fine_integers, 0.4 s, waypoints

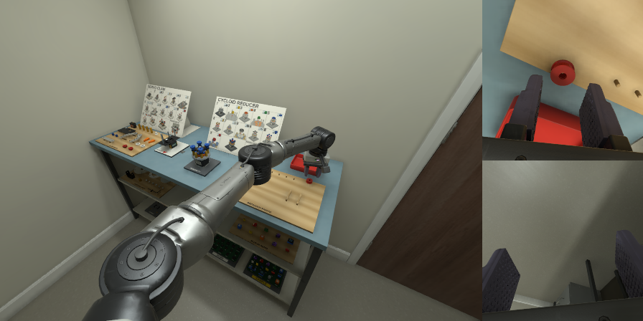R 377 -427 292, 0 0 -100, 0 -100 0, 94. L 547 694 66, 0 0 -100, -96 29 0, 39. Base. Head 84 35. Camera 169 88 580, 9 82 -57, 99 -10 0
37728,-42666,29180,-31416,2,1,9400,54747,69354,6613,-18702,25229,21,3879,0,0,0,14658,6101

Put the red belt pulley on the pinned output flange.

37734,-42666,29169,-31413,3,1,9400,54770,69450,3972,-18708,25219,24,3879,-4,-3,-2,14655,6101
